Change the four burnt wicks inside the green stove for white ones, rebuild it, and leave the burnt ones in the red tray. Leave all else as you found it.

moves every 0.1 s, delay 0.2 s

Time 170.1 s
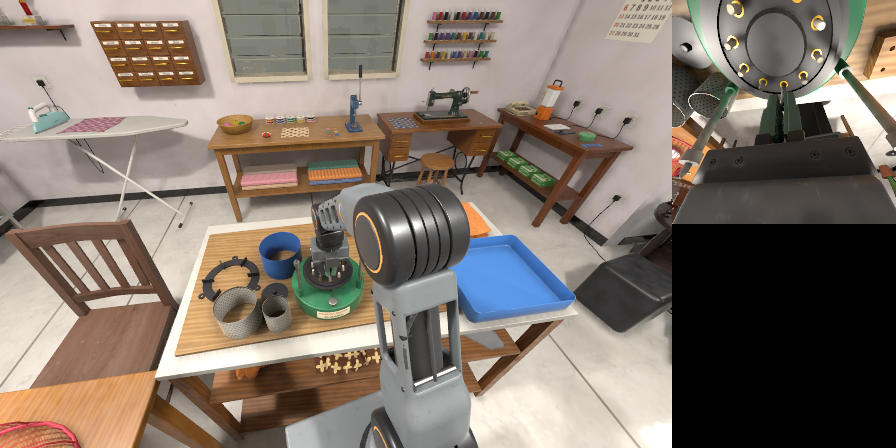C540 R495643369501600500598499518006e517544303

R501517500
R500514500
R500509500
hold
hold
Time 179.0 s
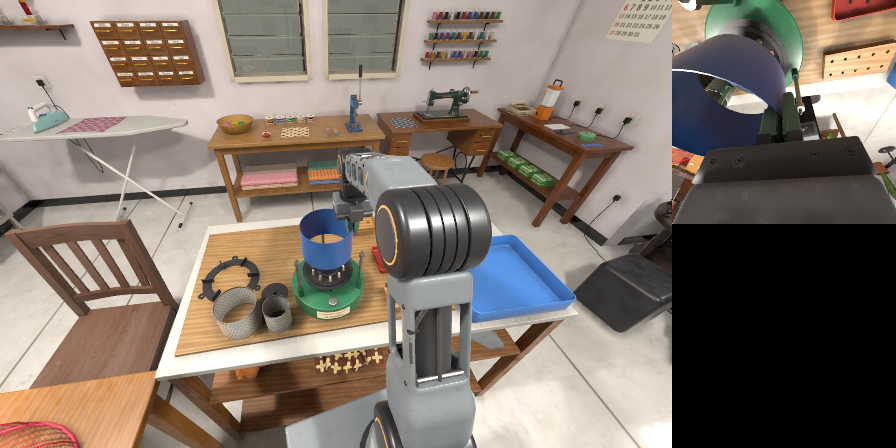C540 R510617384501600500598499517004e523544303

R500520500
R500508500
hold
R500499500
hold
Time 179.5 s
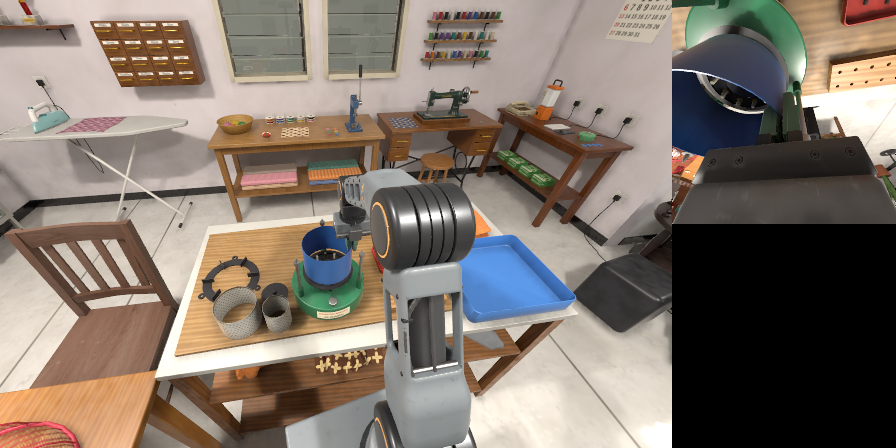C540 R510632384501600500598499518004e523546308

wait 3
R500502499
R500504499499501501500
R500506500
R500506501
R500505500
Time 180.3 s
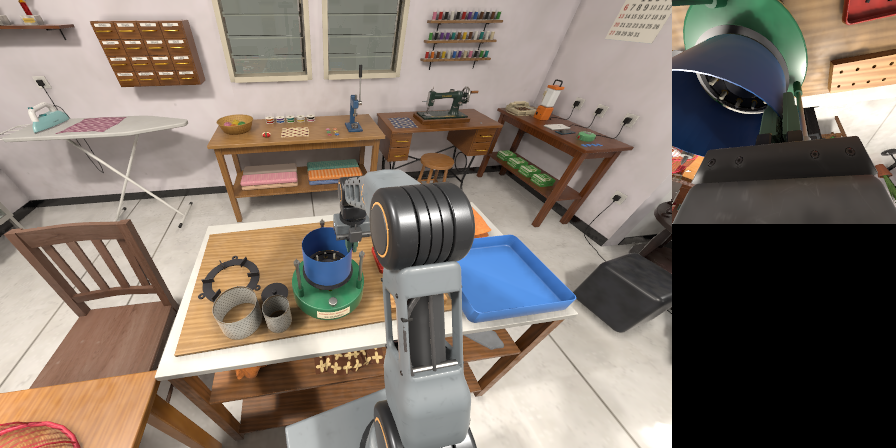C540 R510633383500600499599500517004e523546308

R500504499500500500518
hold
R500501500
hold
hold
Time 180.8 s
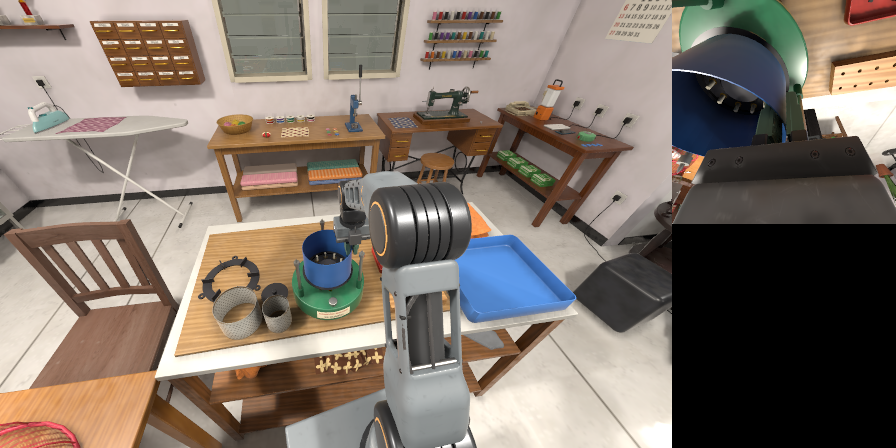C540 R510635383500600499599500517019e522547310

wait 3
R500494500
R500486500500500500540
R499475500500500500540
R496468499500499500540
R484469494500499500540
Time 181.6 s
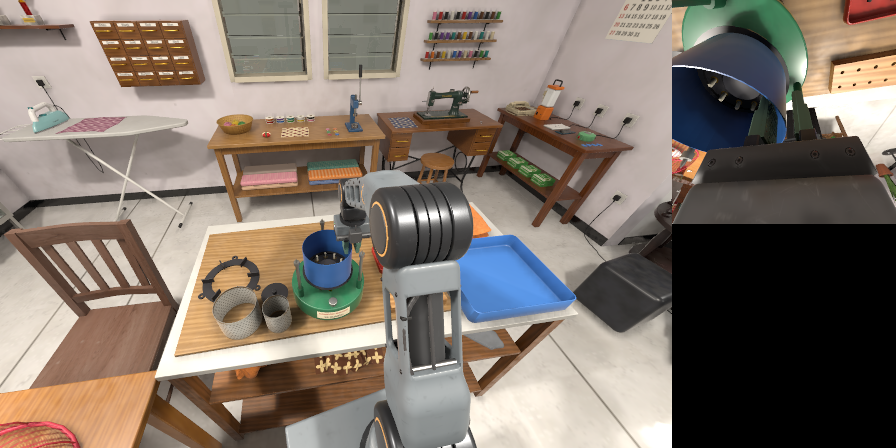C540 R510633383500600499599500517022e523546309

R470475489500500500540
R457484484500500500533
R451490482
R449496480
R448499480
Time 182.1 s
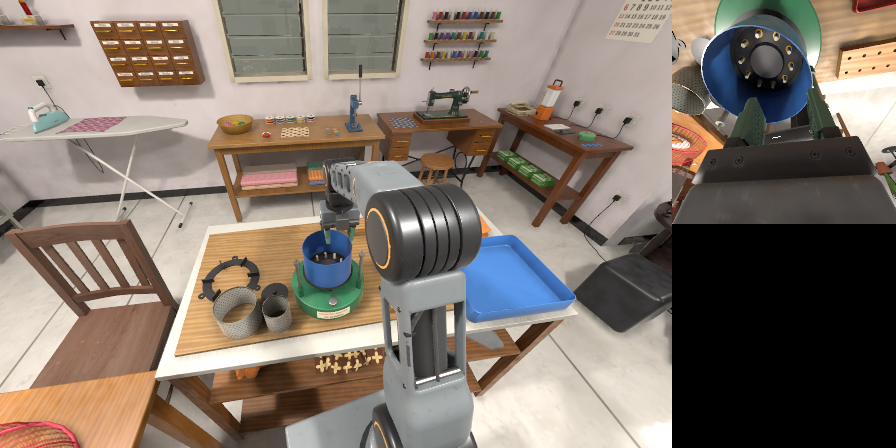C540 R499619379500600500599500517057e520543302

R447501480
R447503480
R448505480
R449508481
R449510481
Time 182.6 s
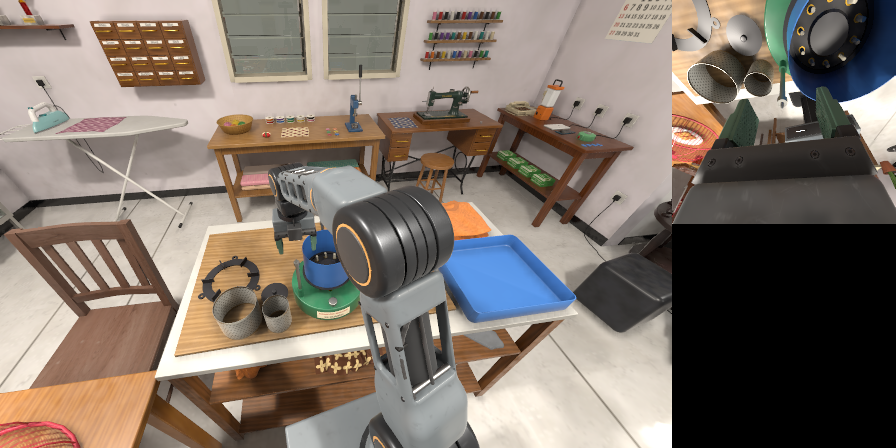C540 R471618369501600500599499517072e512544299

R450514481
R452520482
R454526483
R460534485
R467540487
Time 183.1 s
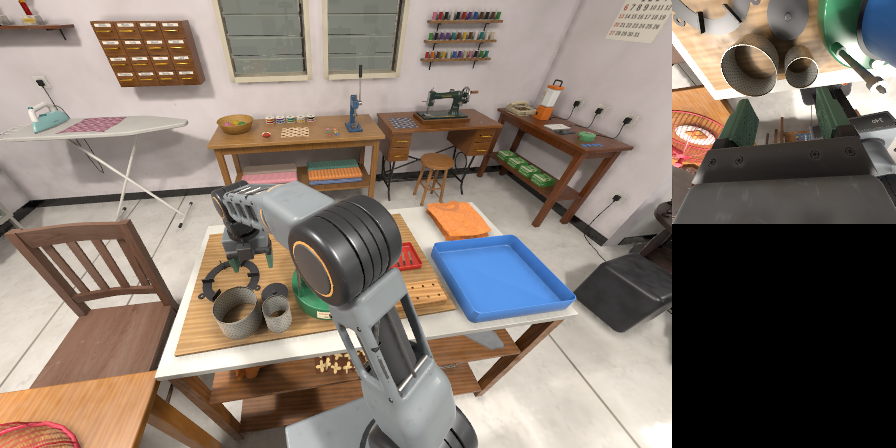C540 R442626358501600500599499517072e497550302

R477543491
R486541495
R494532498
R498521499
R500509500
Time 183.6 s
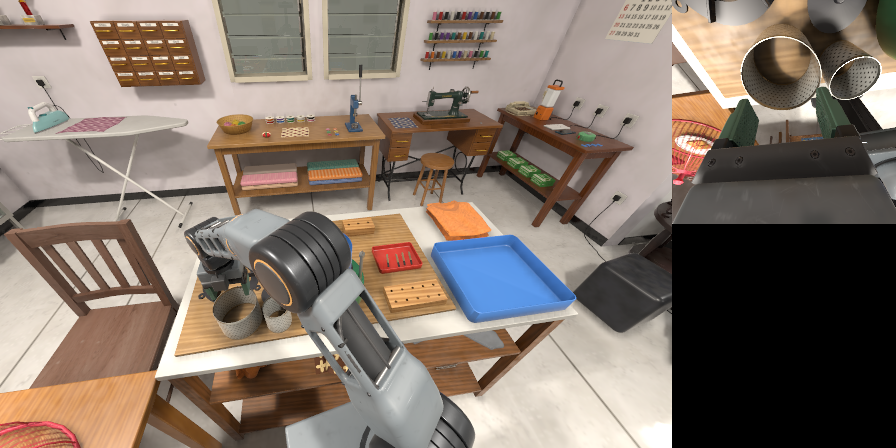C540 R429647353501600500598499517072e486559305

hold
hold
R500500500
hold
R500500500
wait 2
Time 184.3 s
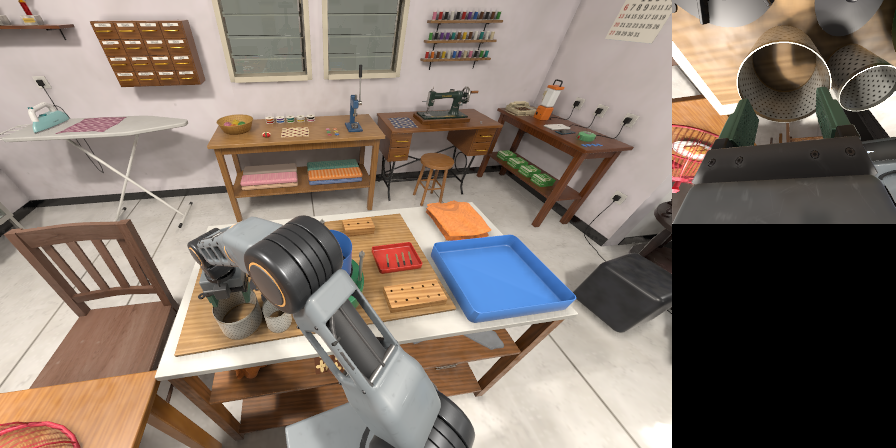C540 R428651353500600500598500517072e485560306

R500505500
R500510500
R500518500
R500523500
R500527500
R500525500500500500516
R501520500
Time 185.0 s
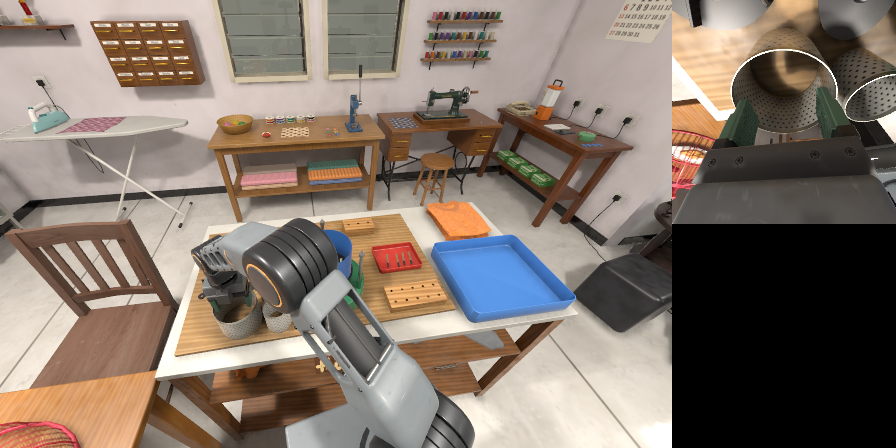C540 R428657353500600500598500517072e483562308

R501514500
R501507500
hold
hold
hold
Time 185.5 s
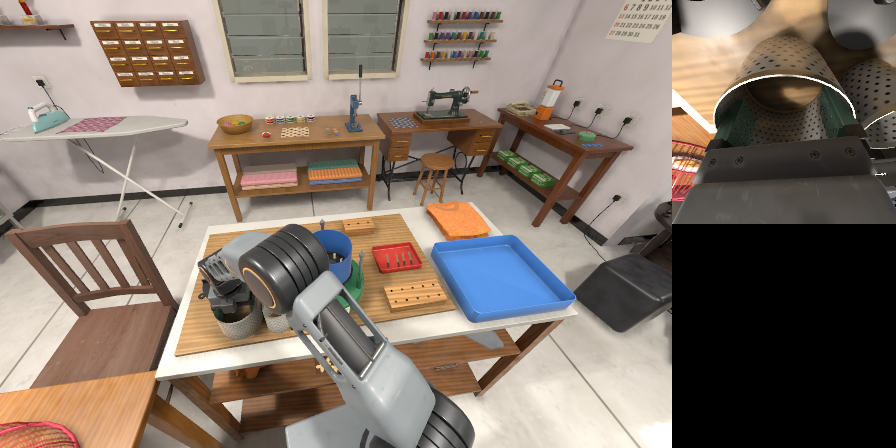C540 R429666353500600500598500517082e481566310

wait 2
R500496500
R500491500
R500483500
R500478500
R500480500
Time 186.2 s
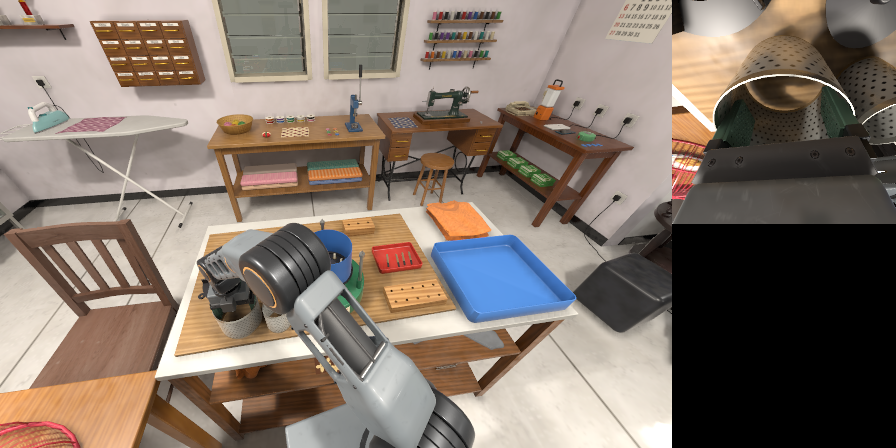C540 R429664353500600500598500517083e481566309

R500485500
R500492500
hold
hold
hold
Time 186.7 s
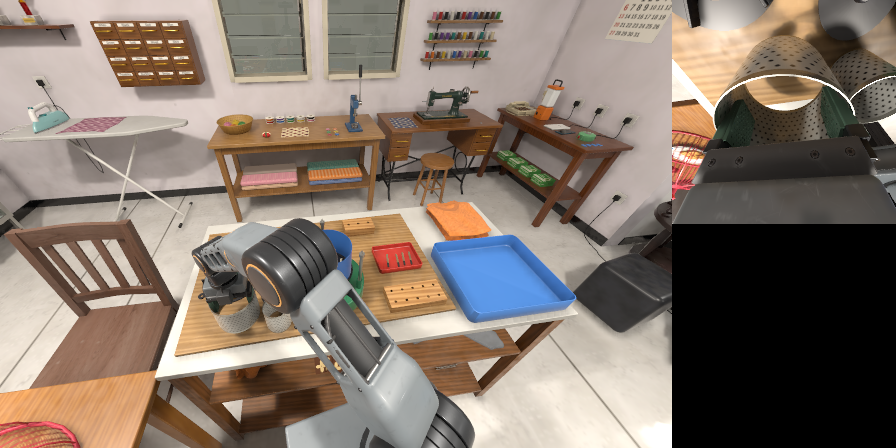C540 R429657353500600500598500517083e484562307

R500494500
R500486500
R501473501
R503462502
R506453503
R510449504
R515449506
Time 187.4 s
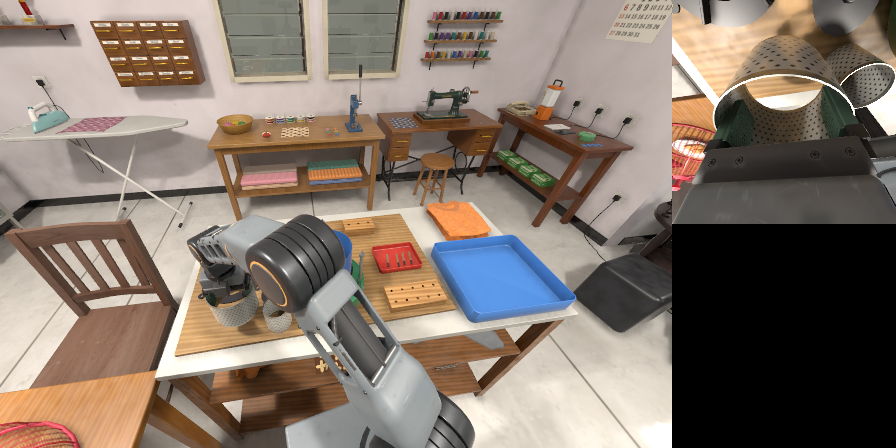C540 R429646353500600500598500517083e487558305

R519451509
R525455512
R531458514
R537464516
R541470518
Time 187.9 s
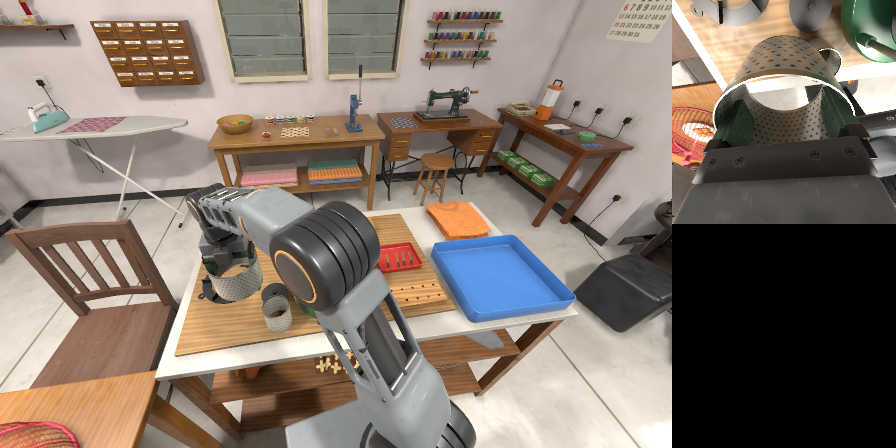C540 R438621357500600500598500517083e497549301

R544478519
R547483520
R548487521
R548491522
R549495522
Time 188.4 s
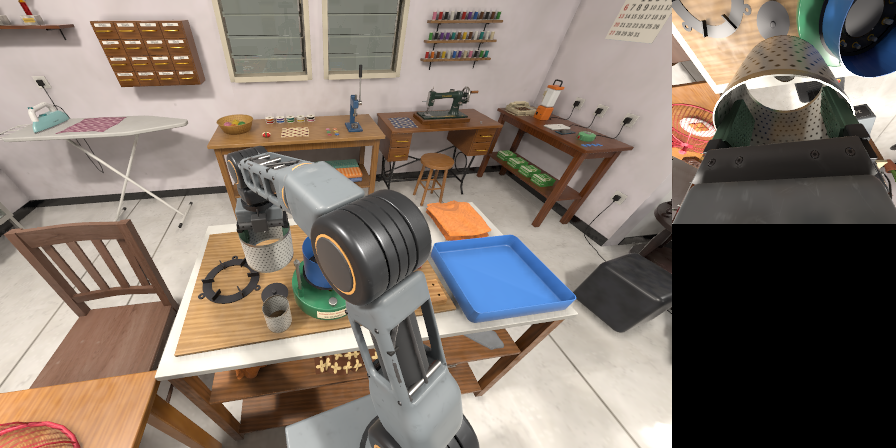C540 R460606366500600500598500517083e508544299

R549499521
R546506520
R540515517
R528526512
R515534506
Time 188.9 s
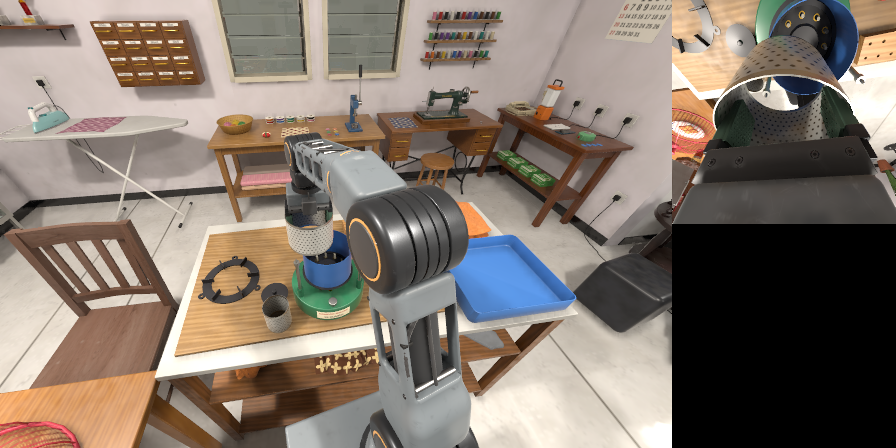C540 R487605378500600499599500517083e518543301

R505539502
R501541501
R500540500
R500537500
R500528500
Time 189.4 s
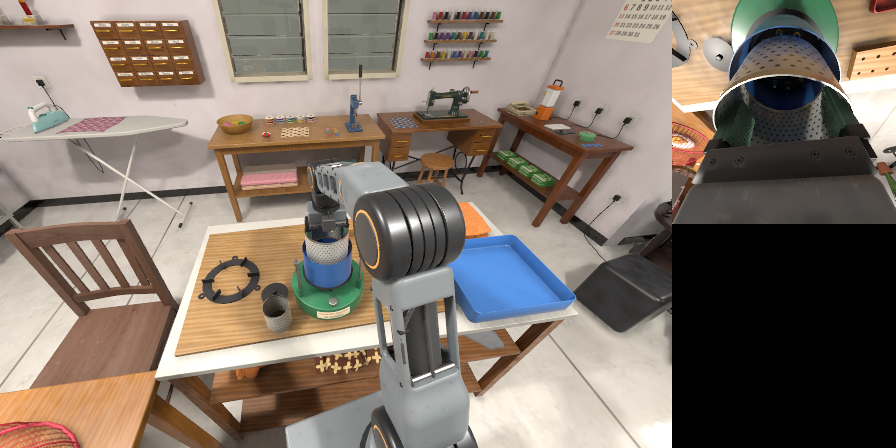C540 R493623381500600499598500517083e518545305

R500518500
R500508499
hold
R500499500
hold
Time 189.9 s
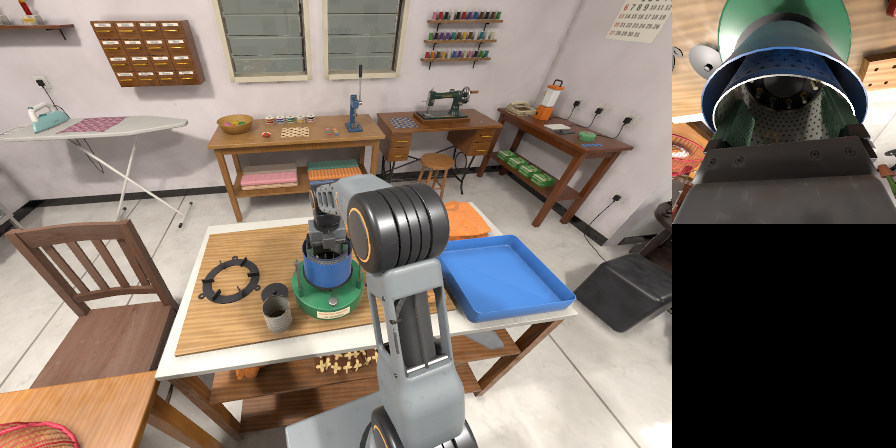C540 R493636380500600499598500517083e516547309

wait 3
R500502500
R500504500
R500506500
R500505500
R500505500
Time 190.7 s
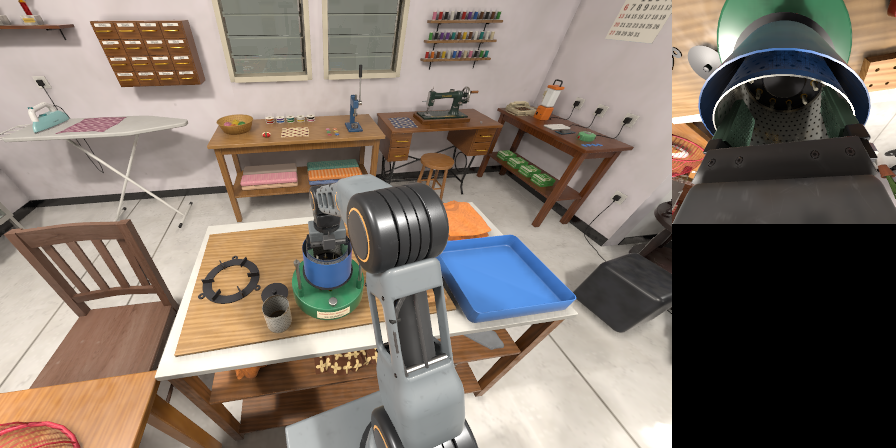C540 R493637381500600499598500517083e516548310

R500504500
hold
hold
R500500500500501500490
hold
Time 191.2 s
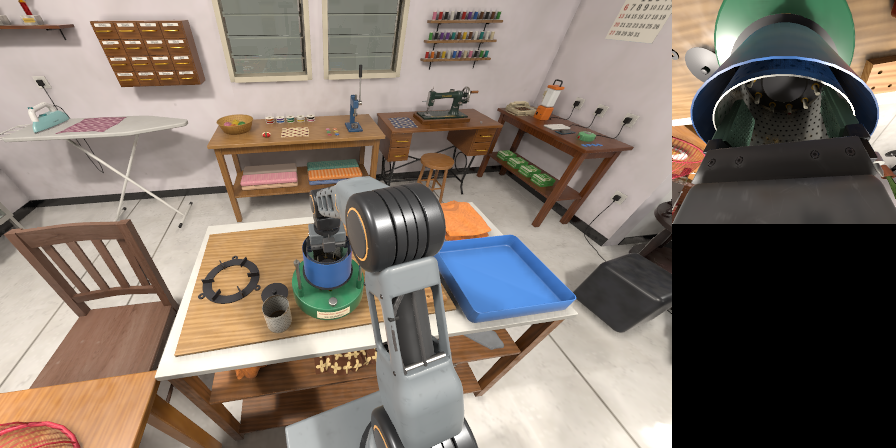C540 R493639381500600499598500517083e516548310

R500500500500500500500
hold
R500500500500500500496
hold
hold
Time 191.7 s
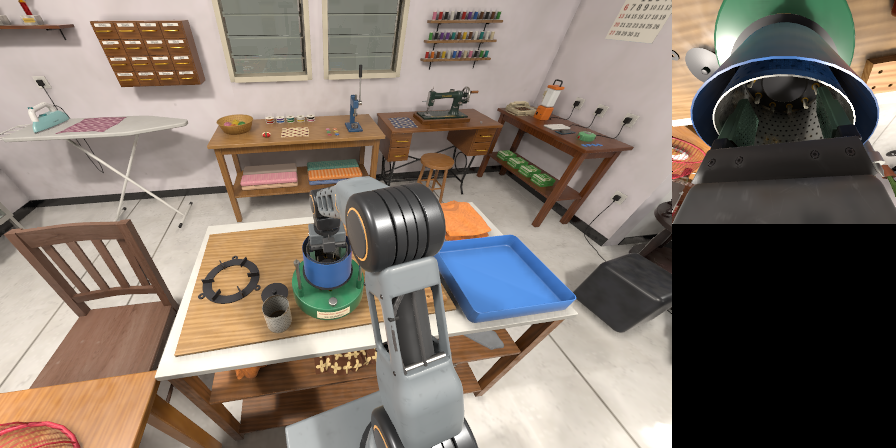C540 R493639381500600499599500517072e516548310

hold
R500495500
R500487500500500500460
R500473500500500500460
R499463499500500500460
R495460492500500500468
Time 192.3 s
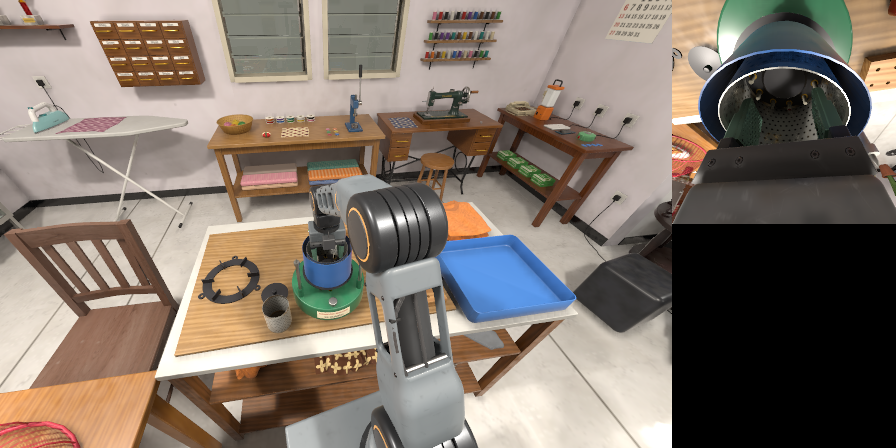C540 R493635381500600499599500517058e516548310

R490462484
R483472472
R476482463
R470490460
R465493462
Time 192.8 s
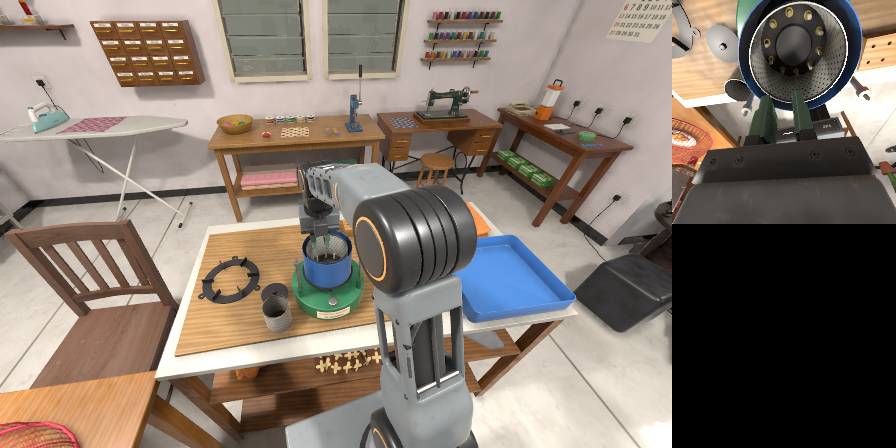C540 R488617372500600500599500517022e518542299

R460495469
R458497476
R461506483
R467517488
R475533493
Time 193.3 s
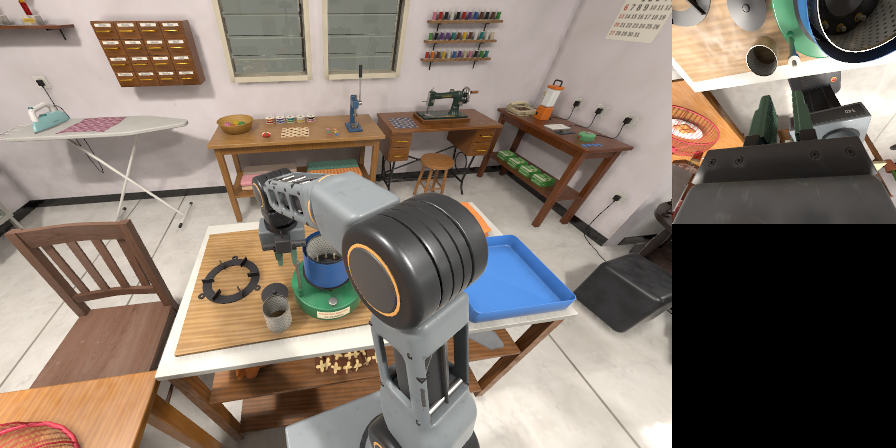C540 R468614355501600500599499517022e515540290

R482545495
R489551496
R493552498
R496548499
R498543499
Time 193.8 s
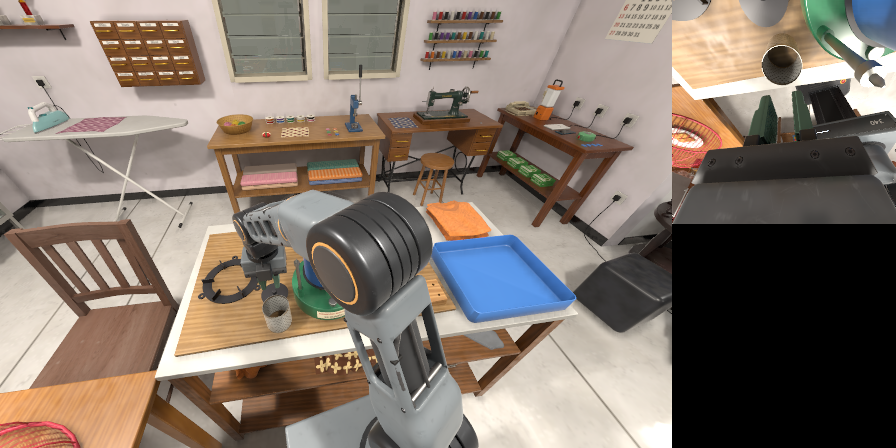C540 R457638352501600500599499517022e505545298

R500531499
R501519500
R501508500
hold
R500499500
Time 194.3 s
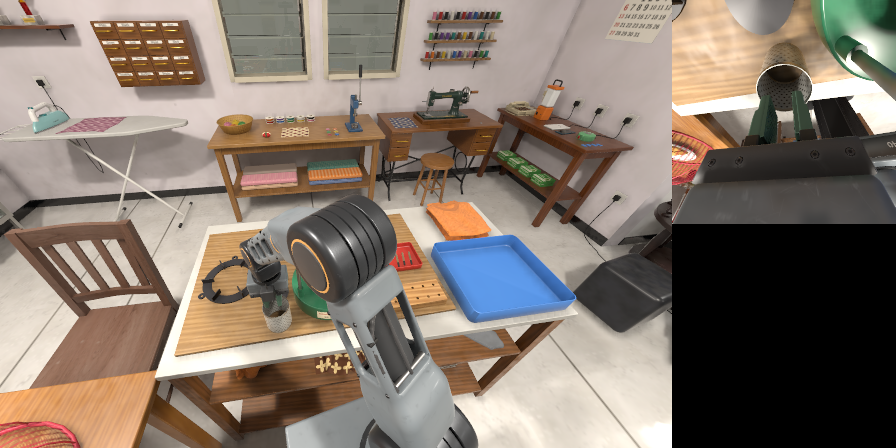C540 R457652352500600499599500517022e500549303

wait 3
R500500500
hold
hold
R500505500
R500511500
R501518501500500499500
R501523501
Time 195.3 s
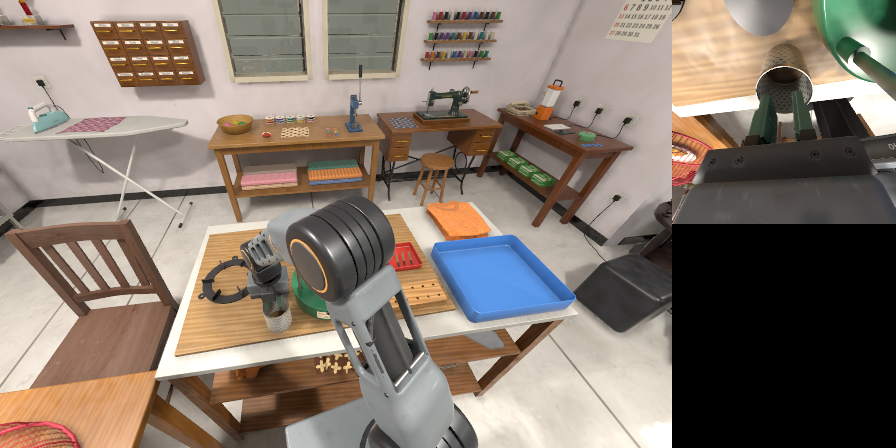C540 R457654352500600500599500517022e499550304

R500526500
R500525500500500500516
R500520500
R501513500
R500507500
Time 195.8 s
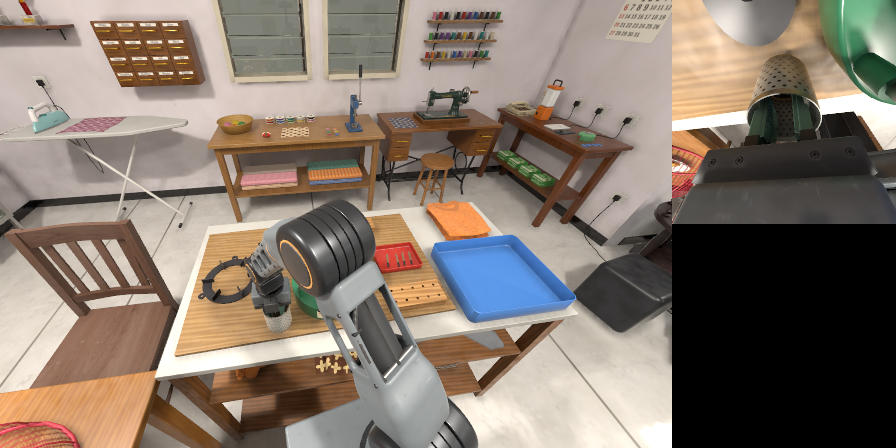C540 R457666352501600499599499517022e495555309

hold
R500500500
hold
hold
hold
R500495500
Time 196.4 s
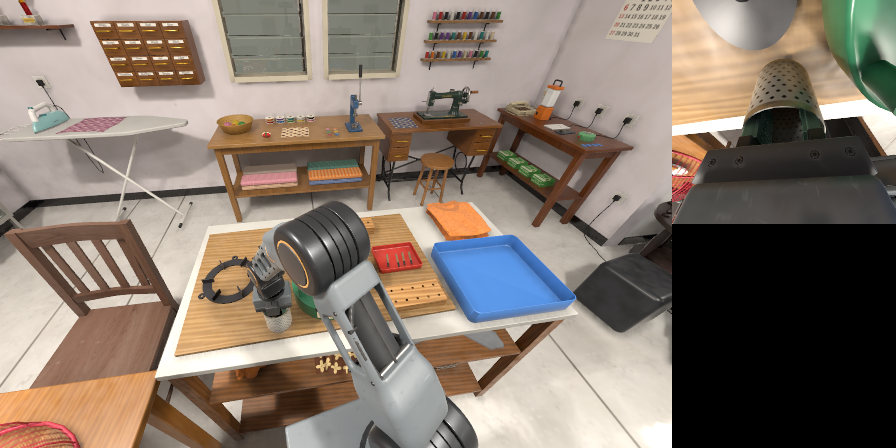C540 R457668352501600500599499517033e494556309

R500490500
R500483500
R500479500
R500480500
R500486500
R500493500
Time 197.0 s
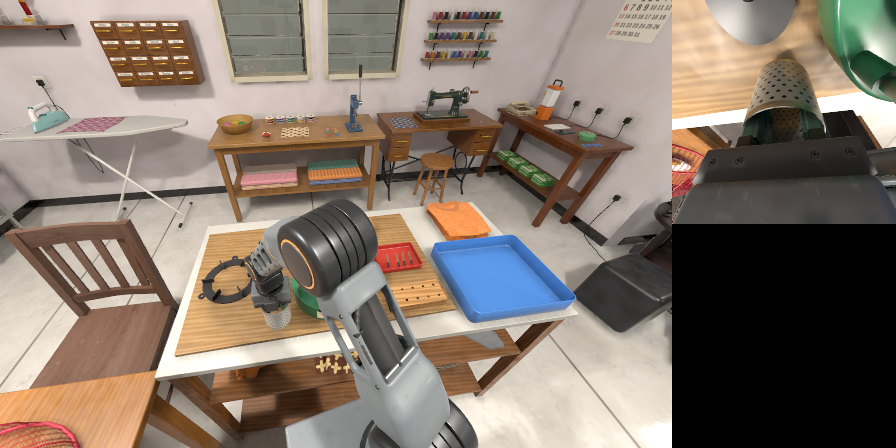C540 R457662352501600500599499517033e496553307

hold
hold
hold
R500493500
R500484500
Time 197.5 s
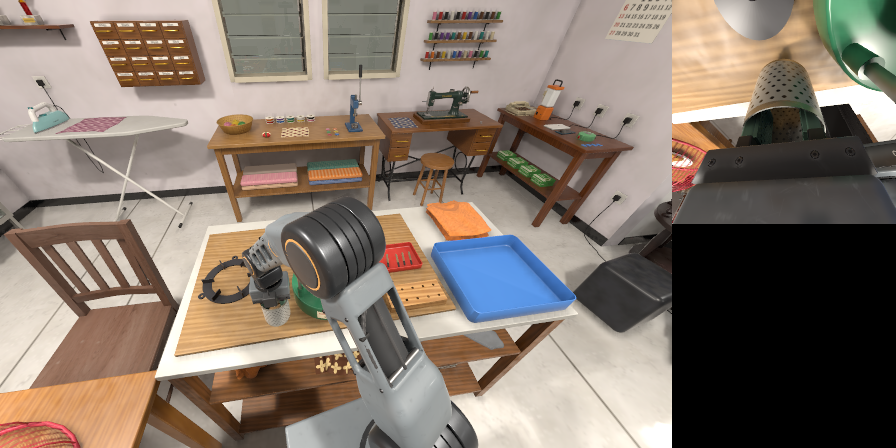C540 R457658352501600500599499517033e498551305

R500470500
R500459501
R500449502
R501445502
R502444503
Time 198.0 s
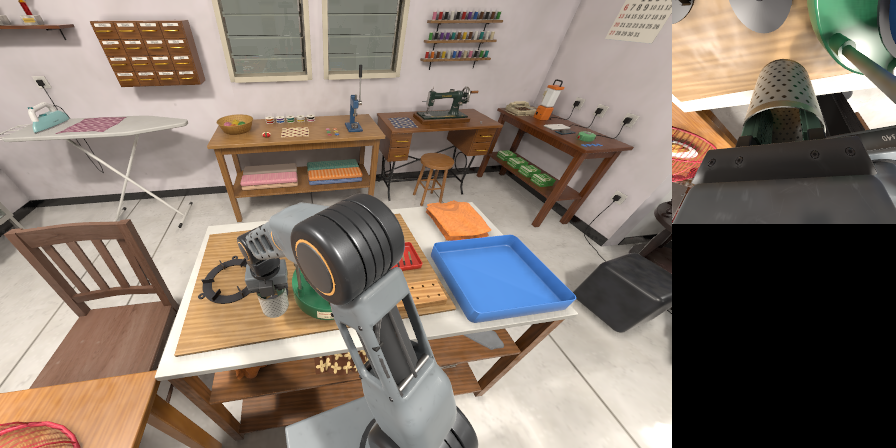C540 R457641352501600500599499517033e503546299

R503444505
R504444508
R506446511
R509452516
R512463521499499500500
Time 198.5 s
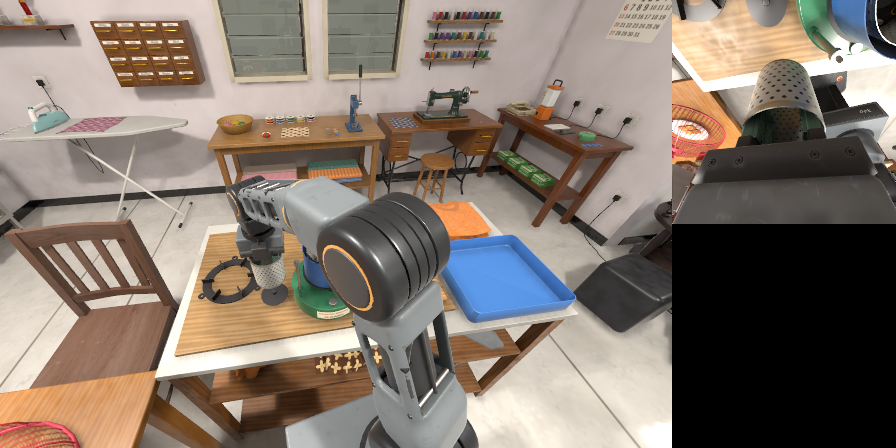C540 R458614355501600500599499517033e510542293

R517480528
R523496532500500500500
R533504534
R541505533
R548507528
